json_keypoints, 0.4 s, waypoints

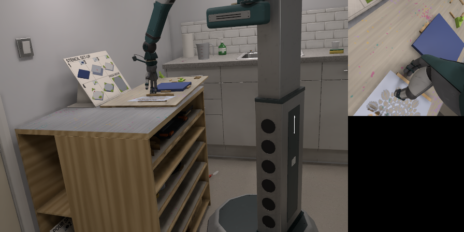R 605 94 899, -22 56 -80, 28 -75 -60, 55, tips 15 12 124, 21 82 125, 4 81 125. Base. Camera -603 1275 1227, 64 -72 -28, -76 -64 -9
{"arm": {"points": [631.3, 26.1, 994.3, 594.8, 121.6, 921.1, 615.8, 65.7, 876.0], "thumb": [15.0, 11.8, 124.3], "index": [20.9, 81.9, 125.3], "middle": [4.1, 81.5, 125.4]}, "base": [0.0, 0.0, 0.000]}

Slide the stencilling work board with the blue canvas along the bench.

{"arm": {"points": [626.1, 48.2, 994.6, 588.9, 143.3, 921.1, 611.3, 87.4, 876.0], "thumb": [15.1, 11.6, 124.3], "index": [20.9, 81.6, 125.3], "middle": [4.0, 81.8, 125.1]}}
